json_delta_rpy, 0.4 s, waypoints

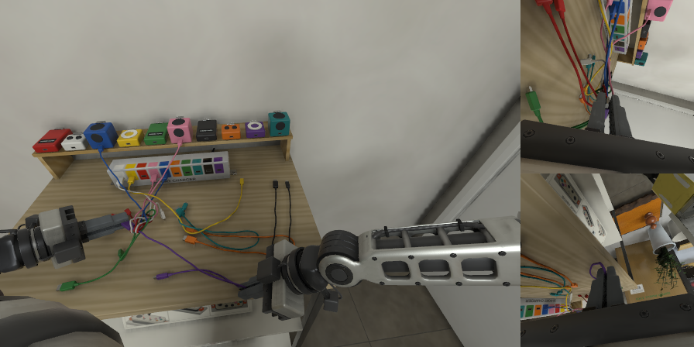R 263 134 43, -24 65 -72, -94 -34 1, 2. L 260 433 98, 86 -40 -30, 25 -18 95, 8. Base. Head 25 42. Camera 116 36 505, 67 31 -67, 42 -91 0

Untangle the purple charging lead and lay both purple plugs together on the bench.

{"right": {"position": {"x": -0.4, "y": -0.3, "z": 0.1}, "grip": 0.00}, "left": {"position": {"x": -2.6, "y": -0.2, "z": 2.0}, "rotation": {"roll": -0.1, "pitch": 0.0, "yaw": -0.5}}, "base": {"forward": 0.0, "left": -0.1, "turn_left": 0.0}}
